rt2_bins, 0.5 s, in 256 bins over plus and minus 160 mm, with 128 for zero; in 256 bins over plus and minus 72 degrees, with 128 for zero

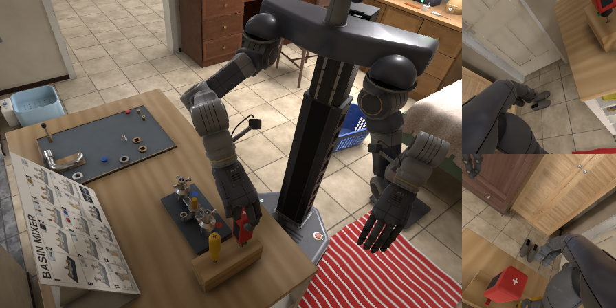R 576 93 1096, 0 0 -100, 31 95 0, 60, tips 15 10 124, 24 84 125, 6 84 125, -10 40 66, -22 39 60. L 346 352 1016, 0 0 -100, -100 0 0, 96, tips 15 12 123, 21 -106 124, 4 -106 125, -13 -107 122, -28 -104 102. Base. Camera 937 320 1693, -58 -43 -70, -62 78 4

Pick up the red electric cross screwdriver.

0 111 128 97 128 127 130 97 128 128 128 128 128 128 128 128 128 128 128 128 128 128 128 128 128 128 128 128 128 0 128 128 128 128 128 128 128 128 128 128 128 128 128 128 128 128 128 128
